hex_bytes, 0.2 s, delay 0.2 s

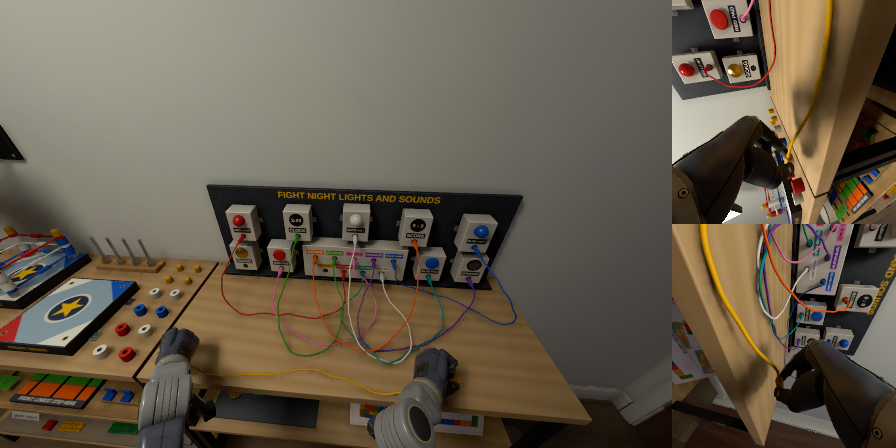R 256 579 263, 80 59 6, -2 -8 100, 1, tips 13 35 124, 16 58 125, 7 44 63, -10 41 56, -22 41 51. L -417 591 325, -81 56 18, -21 1 -98, 1, tips 14 -35 124, 16 -58 125, 7 -44 64, -10 -41 57, -22 -41 52. Base. Camera 627, 0 54 84, 100 0 0

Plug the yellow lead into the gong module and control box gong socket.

7B595F69A6C881D710FFF8008008008007F38018008008008008008008008008007957077BE882773999FFF80080080080080080080080D803800800800800800800800800800
